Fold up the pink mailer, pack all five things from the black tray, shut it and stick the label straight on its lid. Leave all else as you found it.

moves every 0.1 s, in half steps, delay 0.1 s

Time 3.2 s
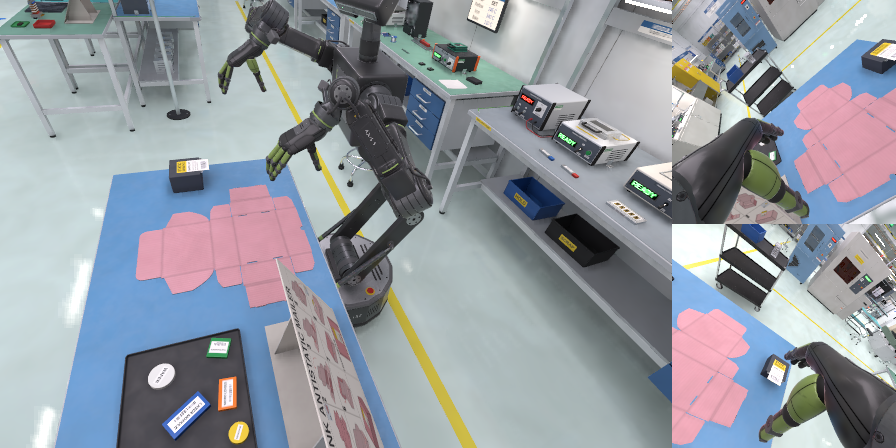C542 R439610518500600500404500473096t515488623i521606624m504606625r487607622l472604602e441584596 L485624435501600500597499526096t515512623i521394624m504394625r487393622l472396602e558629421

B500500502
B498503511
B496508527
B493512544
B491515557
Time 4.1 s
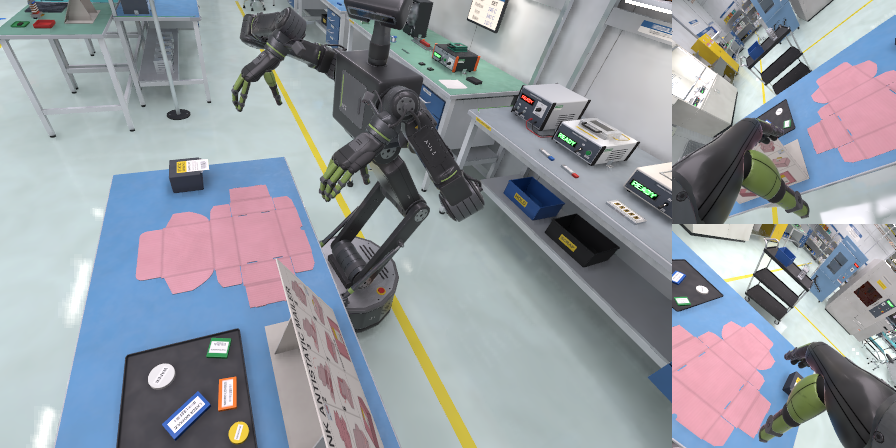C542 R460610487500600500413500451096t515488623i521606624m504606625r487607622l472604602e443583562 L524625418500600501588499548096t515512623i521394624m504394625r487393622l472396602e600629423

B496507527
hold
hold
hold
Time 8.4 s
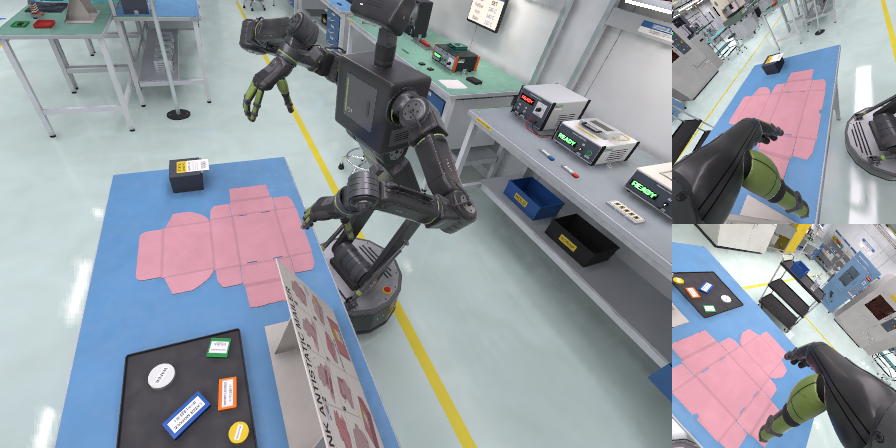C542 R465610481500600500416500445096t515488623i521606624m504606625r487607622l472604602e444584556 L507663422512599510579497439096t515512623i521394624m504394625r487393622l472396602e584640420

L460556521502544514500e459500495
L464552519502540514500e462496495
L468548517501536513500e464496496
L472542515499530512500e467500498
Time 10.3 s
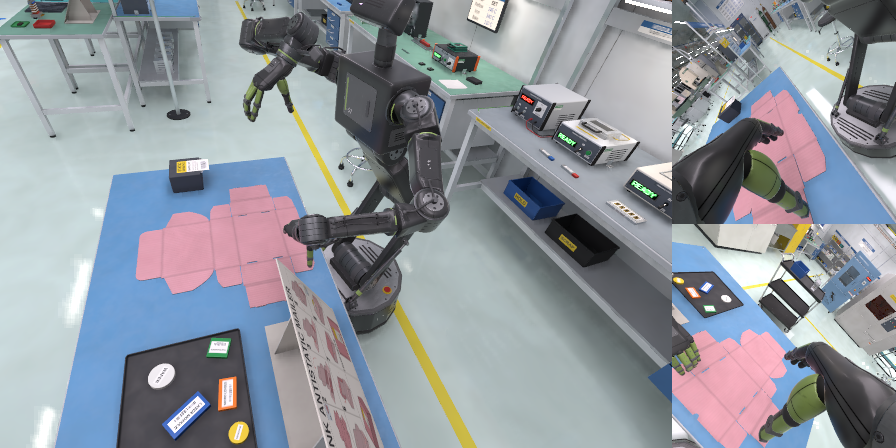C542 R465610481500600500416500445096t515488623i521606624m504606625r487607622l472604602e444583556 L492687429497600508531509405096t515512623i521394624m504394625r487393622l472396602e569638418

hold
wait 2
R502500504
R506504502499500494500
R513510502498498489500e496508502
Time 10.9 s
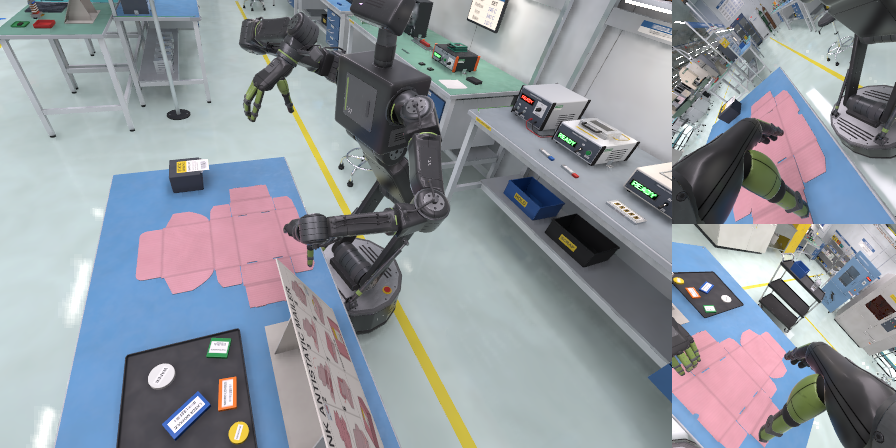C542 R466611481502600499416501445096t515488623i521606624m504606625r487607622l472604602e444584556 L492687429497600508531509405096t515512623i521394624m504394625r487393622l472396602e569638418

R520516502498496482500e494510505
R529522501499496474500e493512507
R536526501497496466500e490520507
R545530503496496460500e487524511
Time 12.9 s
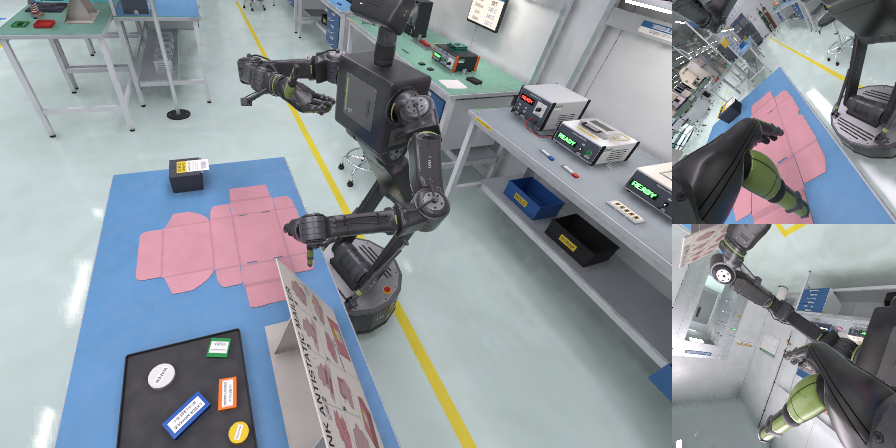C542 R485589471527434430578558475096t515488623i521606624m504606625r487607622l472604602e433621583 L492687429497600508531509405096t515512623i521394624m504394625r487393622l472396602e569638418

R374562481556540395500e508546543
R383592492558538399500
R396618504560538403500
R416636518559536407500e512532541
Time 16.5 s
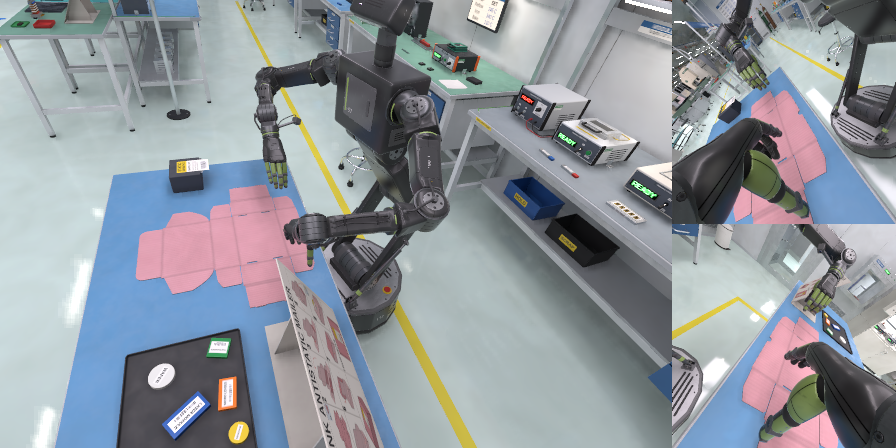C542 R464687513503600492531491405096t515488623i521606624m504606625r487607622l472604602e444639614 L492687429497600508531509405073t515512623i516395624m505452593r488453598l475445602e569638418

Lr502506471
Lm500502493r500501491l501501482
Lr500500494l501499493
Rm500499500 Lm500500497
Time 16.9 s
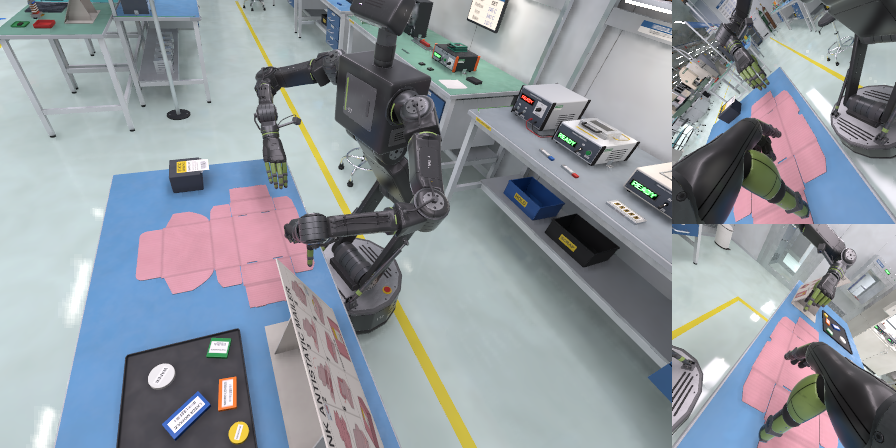C542 R464687513503600492531491405096t515488623i521606624m504606625r487607622l472604602e444639614 L492687429497600508531509405072t515512623i516395624m506457576r490460569l479462563e569638418

Ri498500500m500488501r500493501l500499501 Lr500500498
Ri496500500m500457488r500467498l502482507 Lr500500499l500500499
Ri495500500m501442464r502439474l505451500
Rm502456455r502445453l507437474
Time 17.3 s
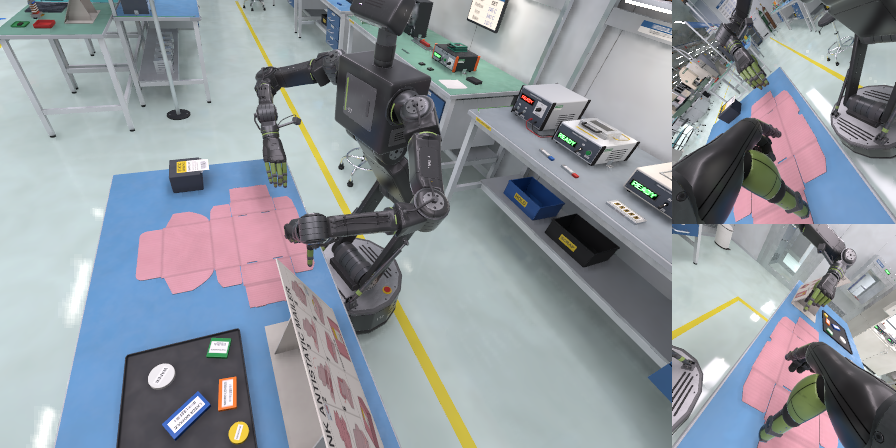C542 R464687513503600492531491405082t515488623i517606624m504564613r486570618l473583609e444639614 L492687429497600508531509405072t515512623i516395624m506456575r490460566l479461560e569638418

Ri498500500m502480465r504469452l505456454
Rm501495485r502494471
Rm500498493r500499488l501499482
Rm500499495r500500494l501501493
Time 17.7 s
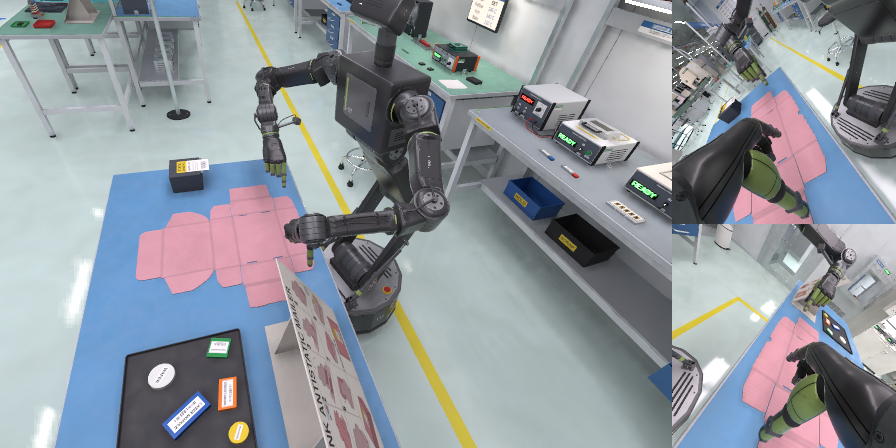C542 R464687513503600492531491405072t515488623i516605624m506544579r490540570l478539565e444639614 L492687429497600508531509405072t515512623i516395624m506456575r490460566l479461560e569638418

R502508501t500510501i500490501 L502508501t500490501i500510501
R502528501t500512501i500489501 L502528501t500488501i500511501
R502552501t500513501i500487500l500500499 L502552501t500487501i500513500
R500572503t500510497i499487490 L502572501t500490497i499513490
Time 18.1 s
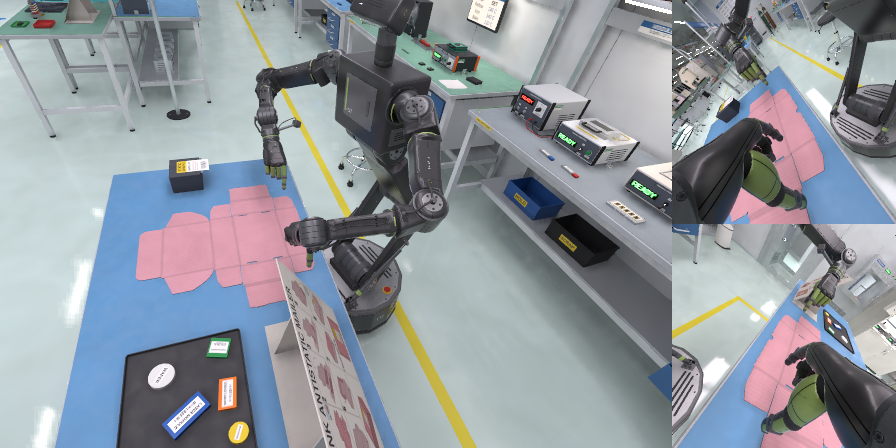C542 R464693513503600492531491405054t515499624i516594625m506543574r490540566l479539560e445642614 L492693429497600508531509405054t515501624i516406625m506456575r490460566l479461560e569640419

R500574503t500511490i500486484 L502574501t500489491i500514484
R500560503500500500500t501513483i501488484 L502560501t501487483i501511484
R502538501i501496492 L502538501i501504492
R502516501t500505492i501496497 Lt500494491i501504497
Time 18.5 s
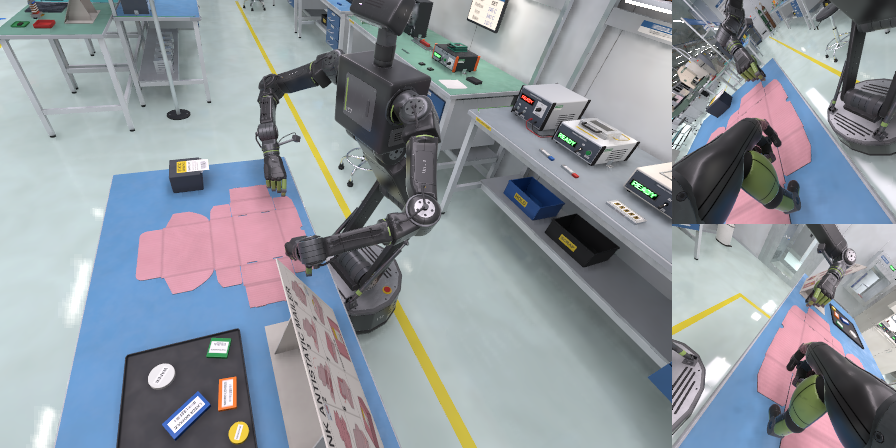C542 R464706513503600492531491405031t517514610i516577608m506543574r490540566l479539560e447647613 L492706429497600509531509405031t517486610i516422608m506456575r490460566l479461560e567645422

Rt499504497 Lt499496497
Rt500502499i500499499 Lt500499499i500501499
Rt500506498i500495498m500500498r500500499l500500498 L502498501t500493498i500506498m500500498r500500498l500500498
Rt501502499i500499500m500501500r500500501l500500499 Lt501498499i500501500m500500499r500500501l500500499
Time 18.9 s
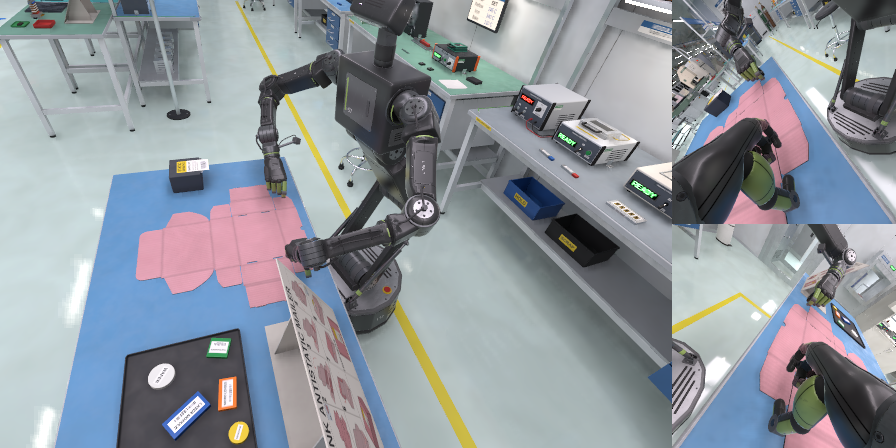C542 R464707513503600492531491405026t516518607i516575607m506543574r490540566l479539560e447647613 L492707429497600508531509405026t516482607i516425607m506456574r490460566l479461559e567646422

Rt500505499i500495499m500500499r500500499l500500499 Lt501495499i501505499m500500498r500500499l500500499
Rt500499500i500502501m500500501r500500501l500500501 L502498501t500502500i499498501m500500501r500500501l500500501
Li500498501
L502498501
hold
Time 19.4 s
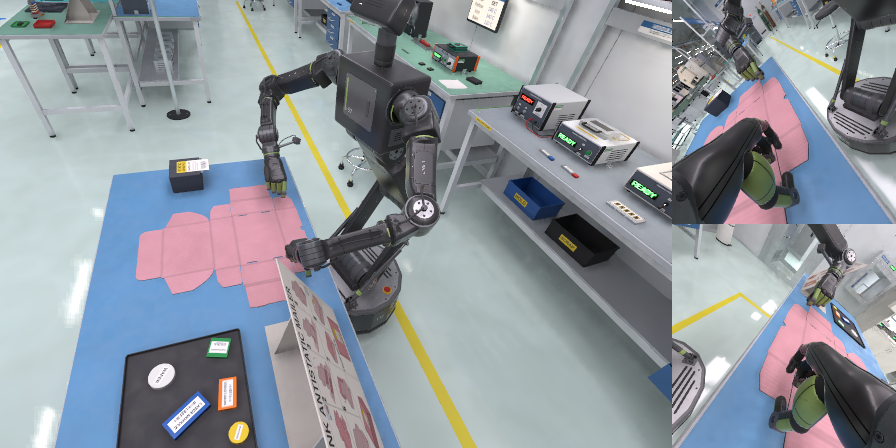C542 R464707513503600492531491405024t516520606i517574607m506543574r490540566l478539560e447647613 L492707429497600508531509405024t516480606i516426607m506456574r490460566l478461559e567646422

hold
hold
R500502503 L499502502
R499506504 L498506503
R498510506 L498508506
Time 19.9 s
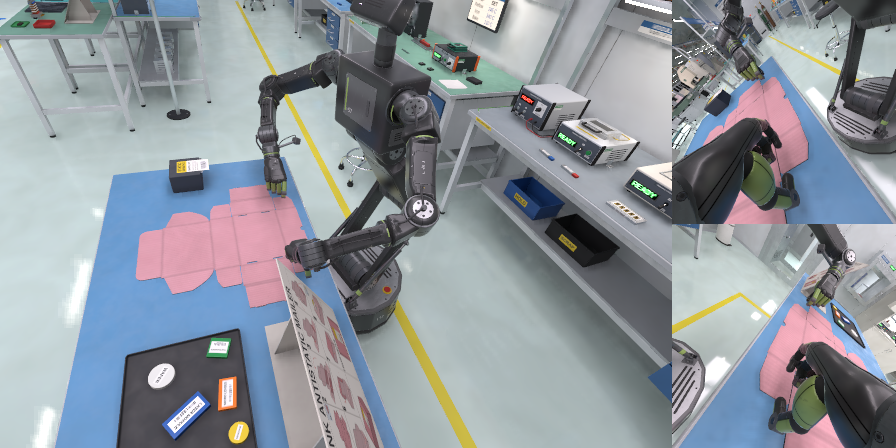C542 R464708513503600492531491405024t516519606i517575607m506543574r490540566l478539560e447648614 L492708429497600508531509405025t516481606i517425608m506456574r490460566l478461560e566646422

R496510505 L498508506
R498508503 L496508505
R500508503 L498508503
R500510503 L500510503
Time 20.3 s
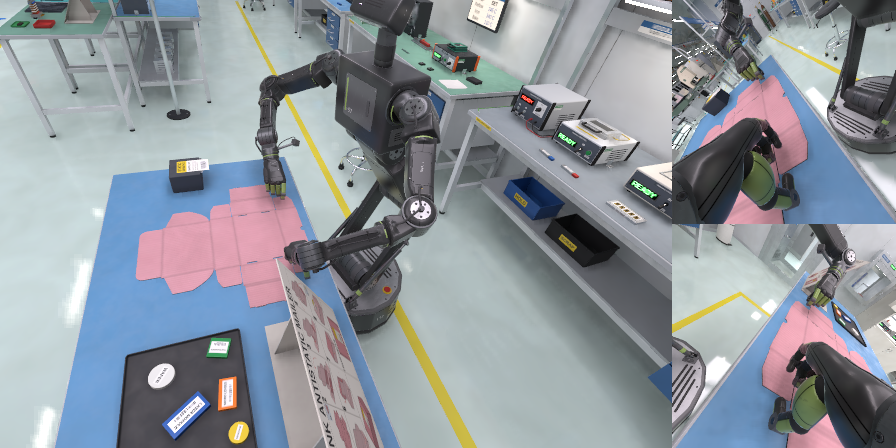C542 R464710514503600492531491405024t516519606i517575607m506543574r490540566l478539560e448648614 L491710429497600509531509405025t516481606i517425608m506456574r490460566l478461560e565647423

R500510503 L502510501
R502510501 L502508501
R502510501 L502508501
R502510501 L500510503
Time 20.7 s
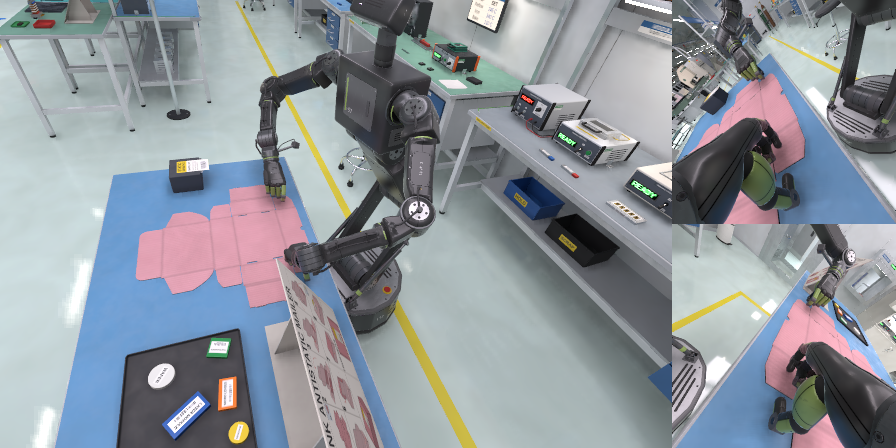C542 R463713514503600492531491405024t516519606i517575607m506543574r490540566l478539560e448649614 L491713429497600509531509405025t516481606i517425608m506456574r490460566l478461560e565648423

R502508501 L500510503
R502508501 L502508501
R502510501 L502508501
R502498501t501500500 L502498501t502500500
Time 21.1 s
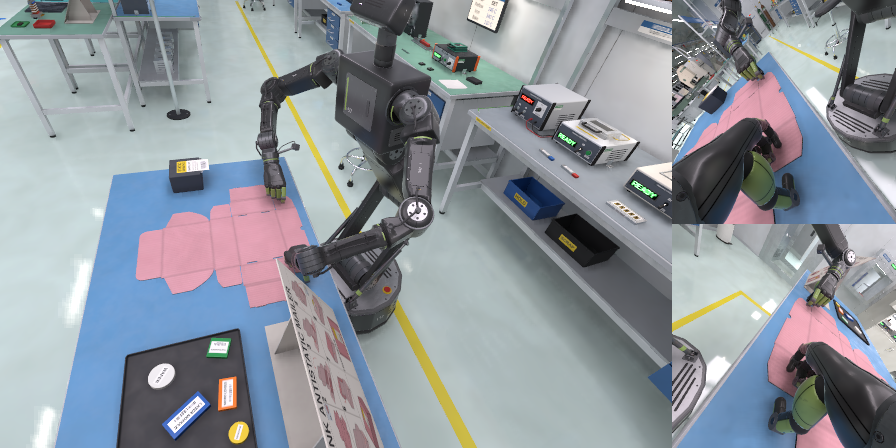C542 R463714514503600492531491405024t516520606i517575607m506543574r490540566l478539560e448650613 L491714429497600508531509405025t516481606i517425608m506456574r490460566l478461560e564649424

hold
Rt501499501 Lt500500501
Lt501500501
hold
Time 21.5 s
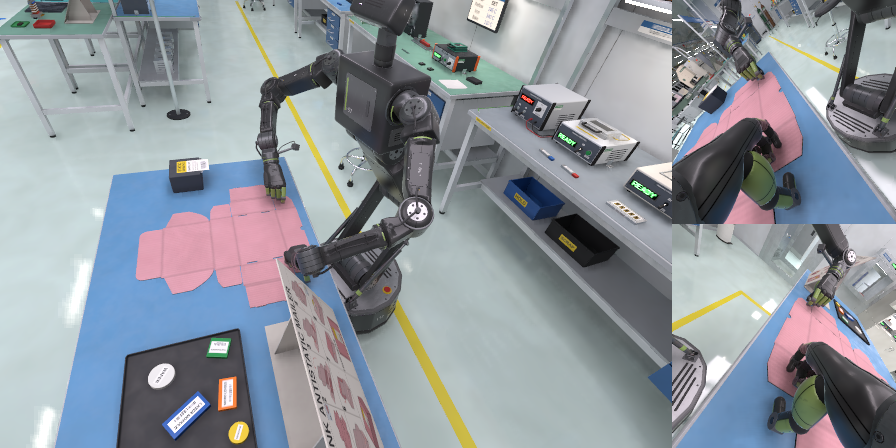C542 R464714514503600492531492405025t517519606i517575607m506543574r490540566l478539560e448650613 L491714429497600508531509405025t518481606i517425608m506456574r490460566l478461560e564649424

Lt500500501
Lt499500500
R500502503 L502502501
R500504500 L500504503500502500500
R503504492 L497504510t499501500
R506504485t499500500 L496504519
R508504481 L494504523i499500500
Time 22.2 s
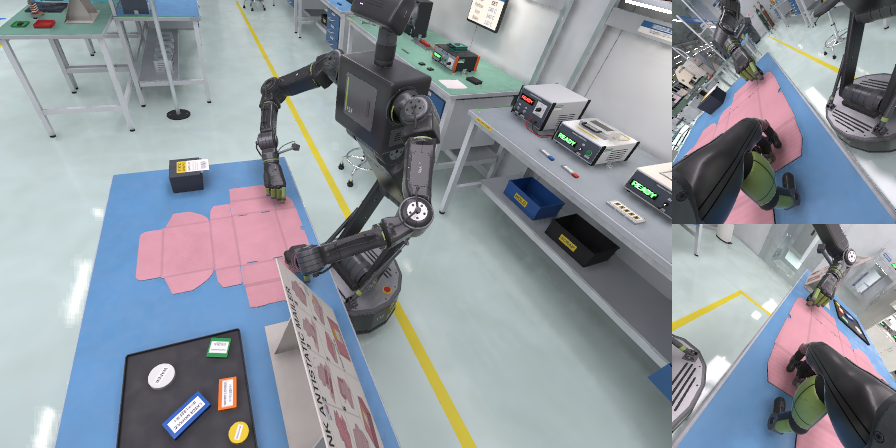C542 R464714513503600492531492405025t517519606i517575607m506543574r490540566l478539560e448651612 L491714430497600508531508405025t517481606i517426607m506456574r490460566l478461560e564649424

R507504483 L495504521
hold
R502504497t501500501 Lt501500501
R501504498 L501504506
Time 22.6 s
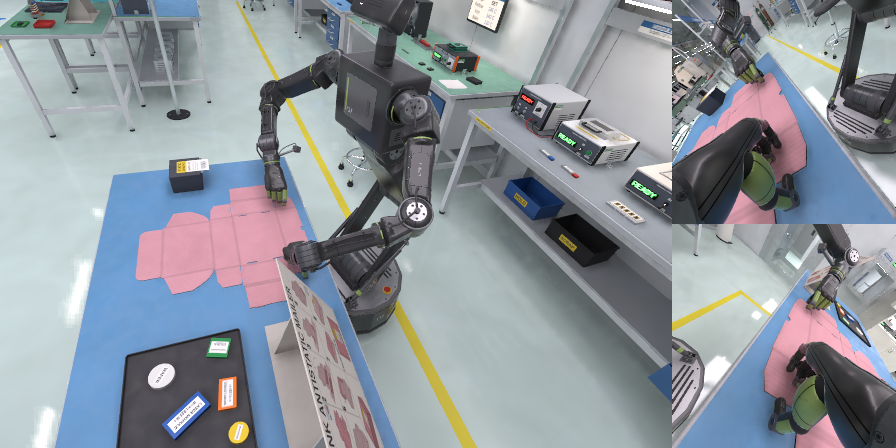C542 R465714510503600492531492405025t517519606i517575607m506543574r490540566l478539560e448652609 L490714433497600508531508405025t516482606i516426607m506456574r490460566l478461560e564650424

hold
R502504501 L501504508
R499504509498498499500 L506504519502496501500t500499500
R497502518498494499500 L511502533502494501500
R493502527498492499500 L516502543503494500500t501498500
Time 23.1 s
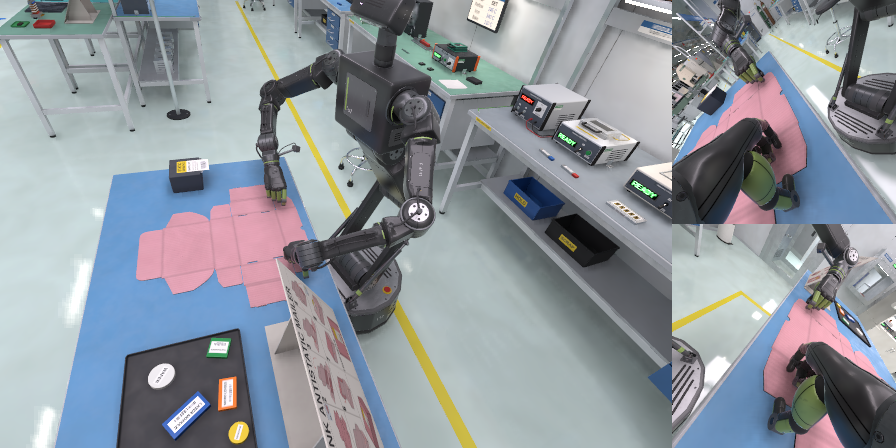C542 R464714512503600492533492406025t517519606i517575607m506543574r490540566l478539560e448651611 L491714435497600507533508406026t516482607i516426607m506456574r490460566l478461560e567650424

R493502530498492499500 L515502548503492500500
R492502531500492500500t500501500 L512502548500490500500
R492502531500490500500 L512502548500490500500t502497499
R492502529498490499500 L515502548502492501500
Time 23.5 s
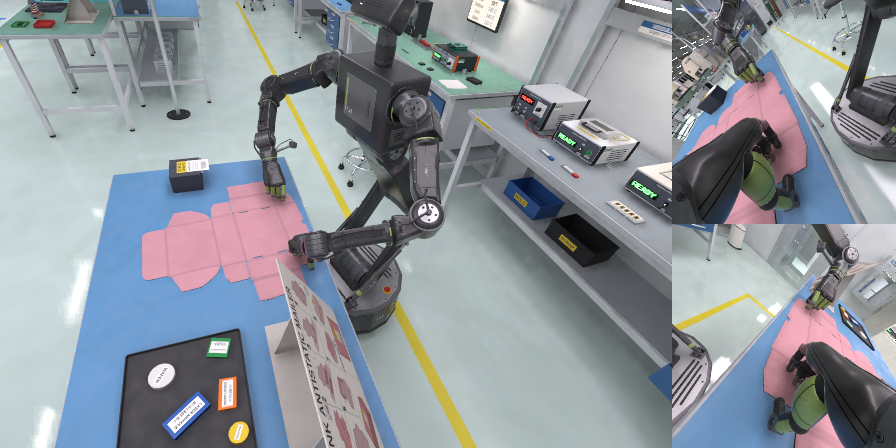C542 R462714518503600493539492408025t517519606i517575607m506543574r490540566l478539560e448647616 L494714444497600506539507408026t516482607i516426607m506456574r490460566l478461560e573650424

R492502529498490499500 L515502548503492500500t502497499
R492502529498490499500t500502500 L512502548503490500500t502497499
R492502531498490499500 L512502548502490501500
R492502531500490500500 L514504549502492501500t502497499
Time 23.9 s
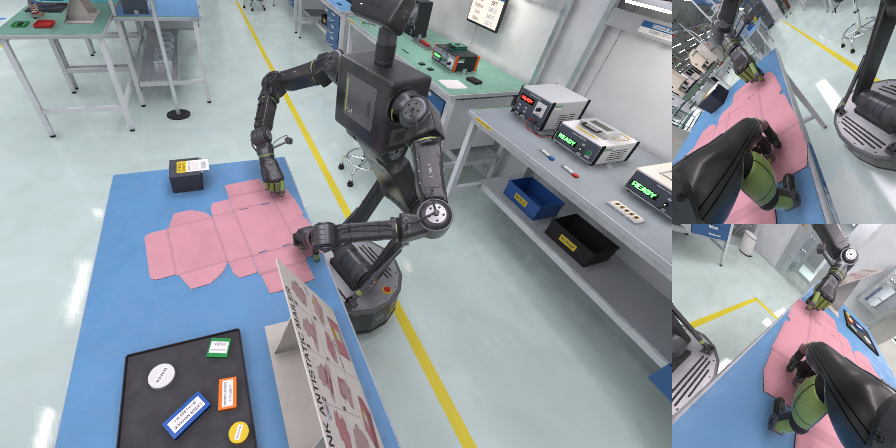C542 R460714525504600492546491411025t517519606i517575607m506543574r490540566l478539560e449645620 L497714452496600507546508411026t518482606i516426607m506456574r490460566l478461560e579650424

R492502529500490500500t501502500 L514504549502492501500t502497499
R493502527498490499500 L514504549503492500500
R494502525498492499500 L512504548503492500500e512498501
R495502521500492500500 L511504543503492500500i500499501
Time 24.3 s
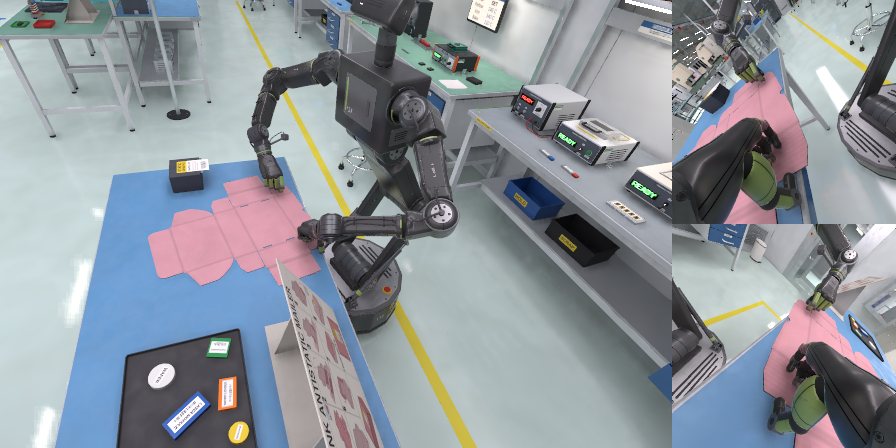C542 R457714531504600493551491415025t517519606i517575607m506543574r490540566l478539560e450643623 L499714461495600506551508414025t518481606i516426607m506456574r490460566l478461560e582649424

R497502515t502502500 L508504533502494501500t502497499
R500500507 L505504523
R503500502498498499500
hold
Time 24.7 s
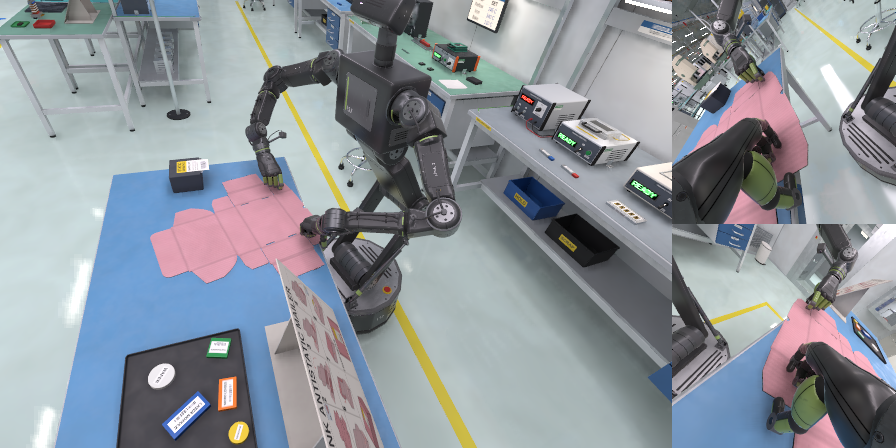C542 R456714533504600493554492416025t518518607i517575607m506543574r490540566l478539560e450642624 L500714464495600506553508416025t519481606i517426607m506456574r490460566l478461560e584649424

Lt501496500
R506500499502500501500t501503499 L501502508501500498500
R508496499509500504500 L500496507496502495500
R511488495516502509500 L497490508490502493500
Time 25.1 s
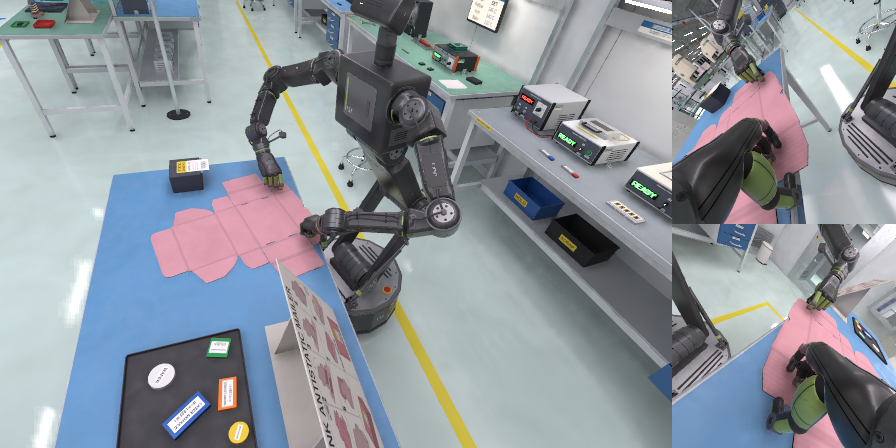C542 R457714533503600496554495416025t519518607i517575607m506543574r490540566l478539560e450642624 L500714464497600505553506415025t519481607i517426607m506456574r490460566l478461560e583649424

R509482491522502514500t500503499 L496486509481502489500
R510484490524500515500 L497484510474500484500t500495498
R509486491521500515500t499504499e478494465 L496486509474498484500
R507488493518500513500 L495488511479500488500t499495498
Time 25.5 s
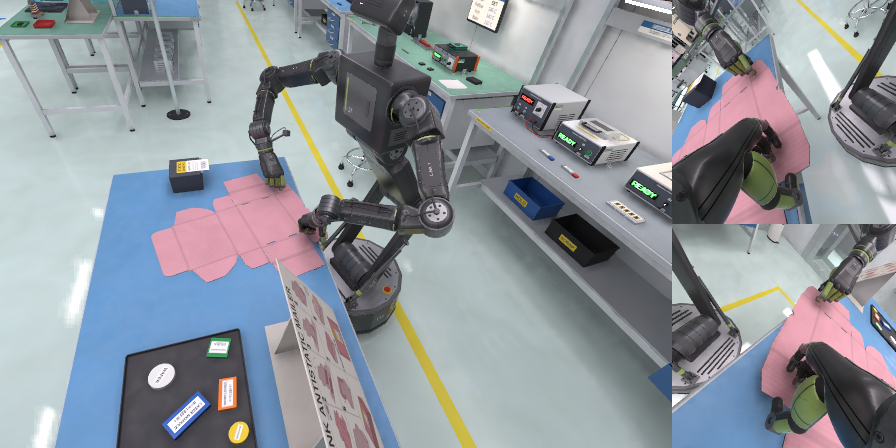C542 R457711533492599512552515416026t520518607i517575607m506543574r490540566l478539560e446640618 L500711464507599489553487416026t520482607i517425608m506456574r490460566l478461560e577648423

R507490493516500509500t499505498 L495490511483500490500t499495497
R506490492517500510500 L496490512481500489500i500501500
R508486489519498514500 L494488515479500485500t499494497
R512480484523498516500t499505497 L492482519477500484500
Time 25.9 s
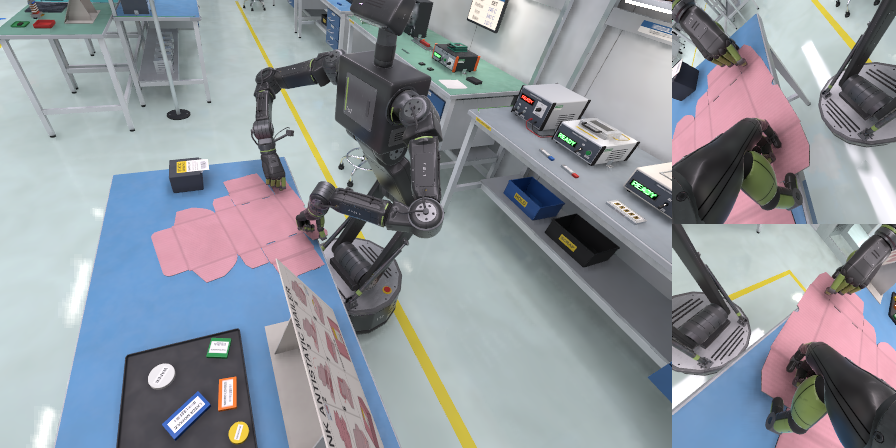C542 R457709532484595526551530419026t519518607i517575607m506543574r490540566l478539560e443641611 L500709465516595474551469419026t520482607i516425608m506456574r490460566l478461560e569649424

R514476481519500514500 L488476523481500489500
R516474477511500508500 L485474528487500493500t499494496
R520472472500500500500t498506496 L484474533498500499500t498494496
R522472469490500493500 L482474536511502505500i500499500
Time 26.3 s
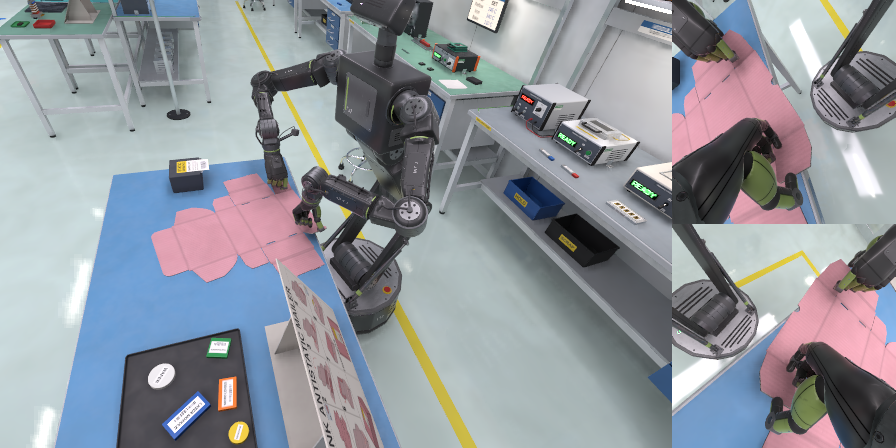C542 R459703529478591534548541422026t520518607i517575607m506543574r490540566l478539560e440640603 L498704467521591465549459423026t520482607i517426608m506456574r490460566l478461560e560650425

R525476466479498485500 L481476540522502514500
R526480464470498481500 L478480541530502519500t498494496
R525488466466500478500 L478490538535500520500
R521496468465500477500 L478498534536500521500
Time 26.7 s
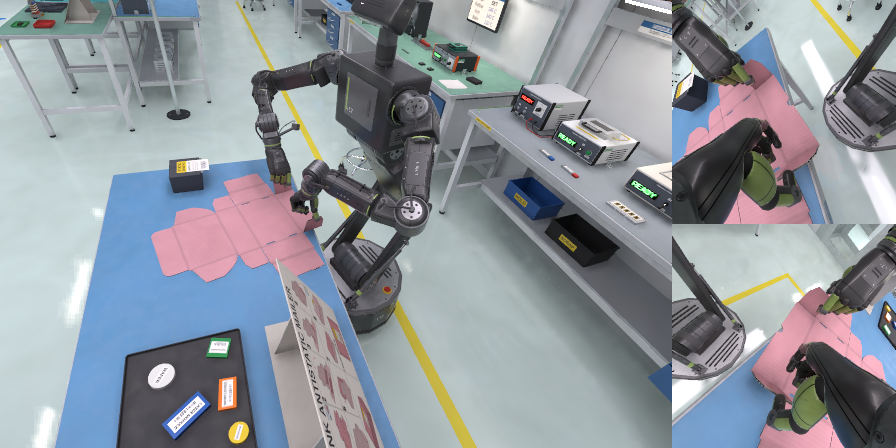C542 R465698521490598516552519417020t518524603i517575607m506543574r490540566l478539560e441641606 L493698476510598484552481417020t519476603i517425608m506456574r490460566l478461560e563650425

R518500471466502478500t500499500 L482502529535500523500t499501500
R517502473470502481500t500497501 L483504527532500521500t499503501
R517510473478500486500t500496502 L484512526522500514500t499504502
R516518474489500492500t501495502 L485520524510500507500t500505503
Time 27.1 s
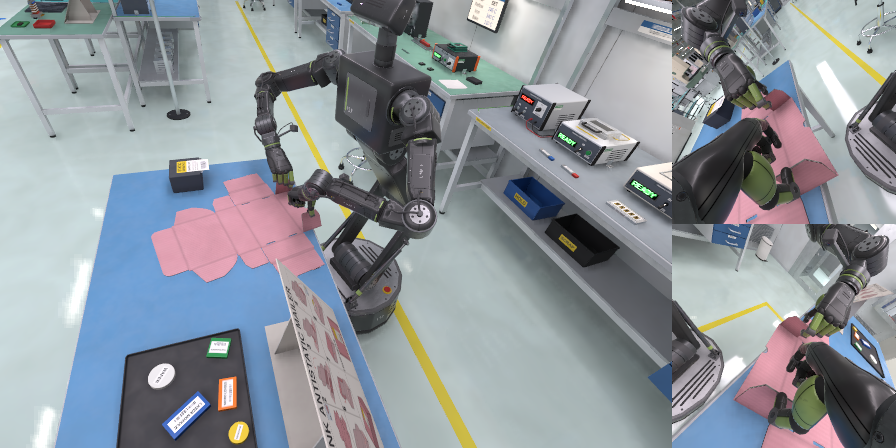C542 R469698514503600495553494415019t518524603i517575607m506543574r490540566l478539560e444644610 L489698483496600505553506415020t518476603i517425608m506456574r490460566l478461560e568654426

R514532481495500496500t501494502 L486532522505500504500t500505503
R511536485t500497502 L490536517t500504502
R509540491t500498501 L496540512t500503501
R505540496 L501540506
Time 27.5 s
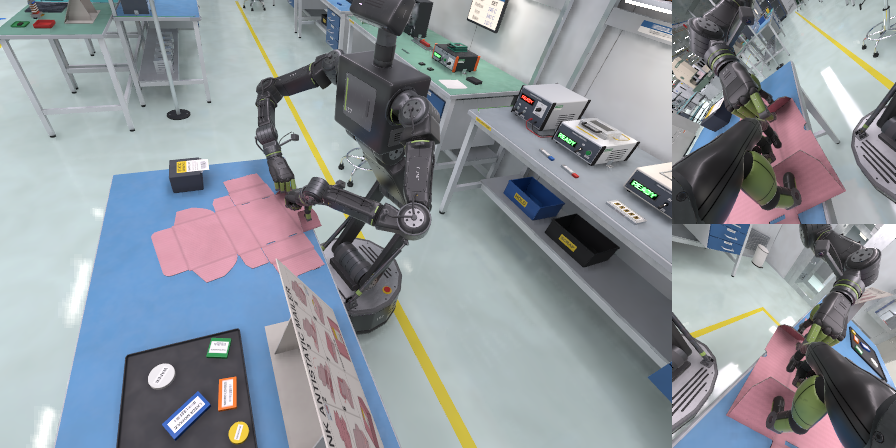C542 R471706511505600493553491416025t519519606i517575607m506543574r490540566l478539560e446649607 L486706487495600507553509416026t518482606i517425608m506456574r490460566l478461560e567658429

R504534501 L503534502
R502526501 L503526500
R502514501 L502514501
R500498503 L500498500
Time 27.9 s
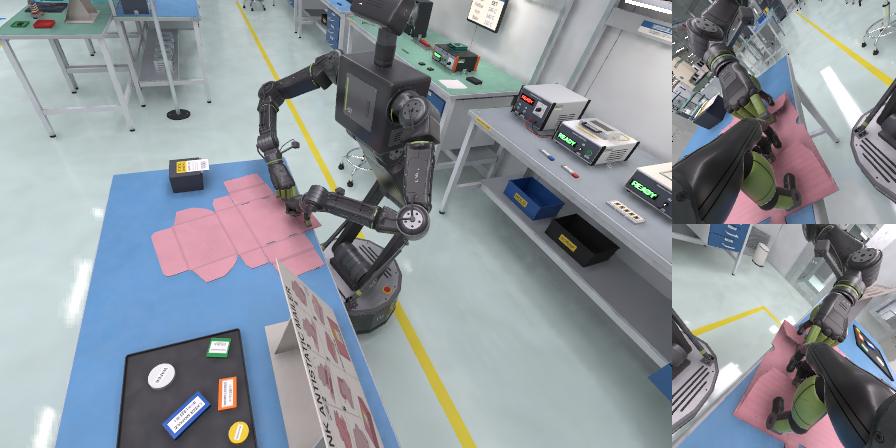C542 R471712510505600493553491416025t519519606i517575607m506543574r490540566l478539560e447652606 L486712487495600507553509416026t518482606i517425608m506456574r490460566l478461560e567660431

R498470503e490480503 L502470497t501500500
R495442506 L505442494500500500500t501499500
R494418508 L504418491t501499500
R486412509t500501500 L500412483t499499500e494462474
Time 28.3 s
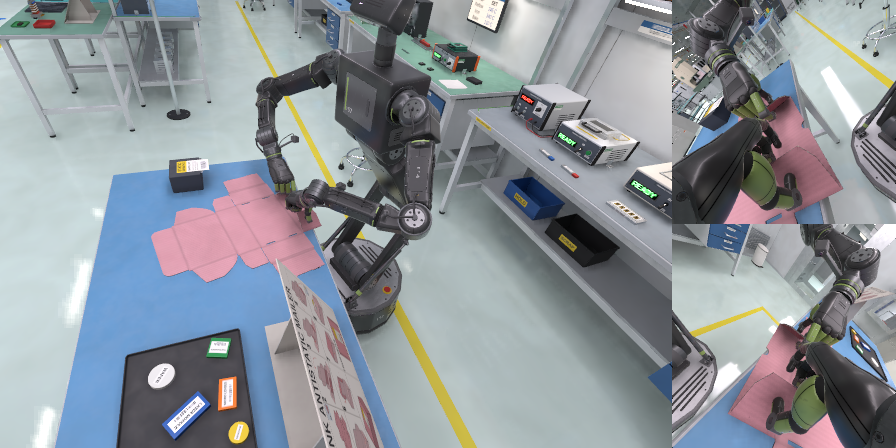C542 R470701512505600492553491416026t519518606i517575607m506543574r490540566l478539560e445646609 L487701485495600507553509415026t519481606i517425608m506456574r490460566l478461560e567656428

R455428505500504500500t498501500 L486426458500496500500t498499500e490460476
R426454501500506500500 L469452433500494500500t497499500
R405476496500508500500 L455474416500492500500t498500500
R397492492501508498500t499500500 L451490411501492498500
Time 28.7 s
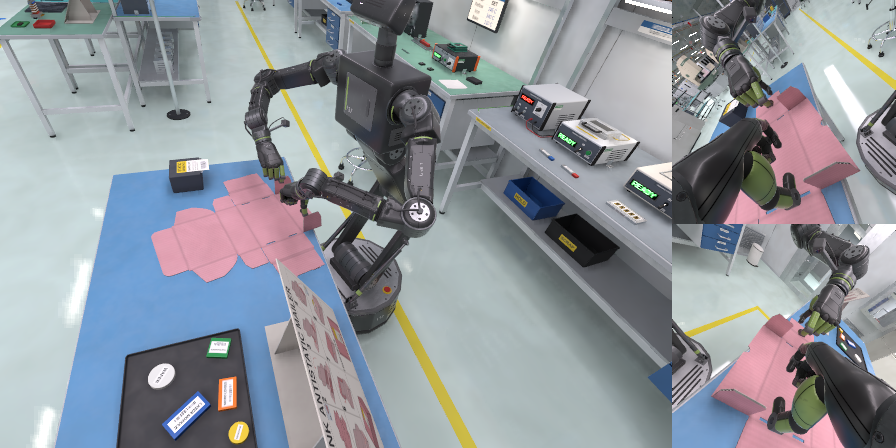C542 R456690512504600492549491414025t517519606i517575607m506543574r490540566l478539560e442640610 L481690472495600507556508418025t517481606i517425608m506456574r490460566l478461560e565649424

R394500493500510500500 L449498409500490500500
R395502491499512502500 L448502411500488500500
R400510492500512500500 L449508414499488502500
R399516489500514500500 L449516414499486502500
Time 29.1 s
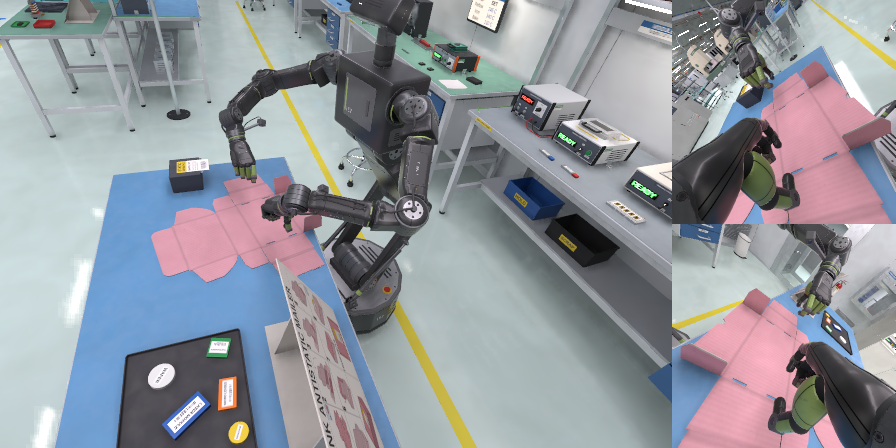C542 R432691510505600492542491410025t516519606i517575607m506543574r490540566l478539560e441640605 L469691452495600507563509422025t517481606i517425608m506456574r490460566l478461560e559648424

R401520488500516503500e490502459 L449520414500484500500
R407528489500516503500e491504454 L451528421500484500500
R426550493500514503500e500516458 L464550437499486502500
R451568499499510502500 L480568456497490500500
